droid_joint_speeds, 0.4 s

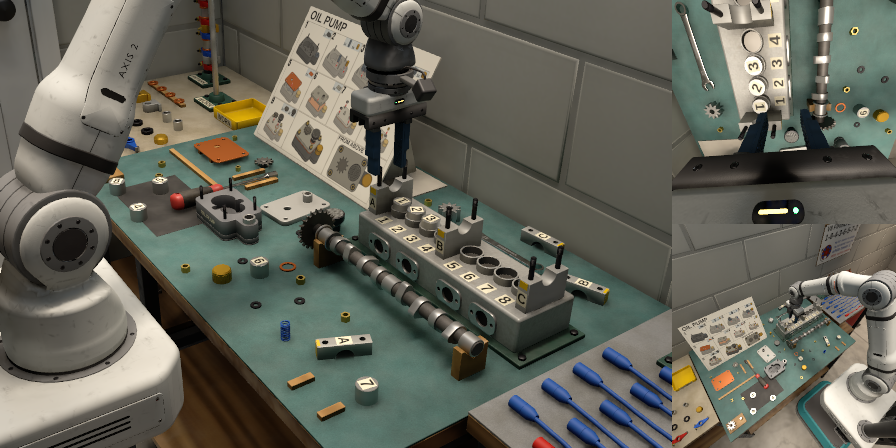R joints -6 27 100 -1 52 -84, 590 57 176, 1 -1 -100, -100 -2 -1, 41. Torso joints 483. Base. Camera -135 -857 709, 50 72 -48, 83 -56 1

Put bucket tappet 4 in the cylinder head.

[-0.50, -0.20, 0.44, -0.01, -0.24, 0.45, 0.60, 0.000, 0.000, 0.000, 0.000]
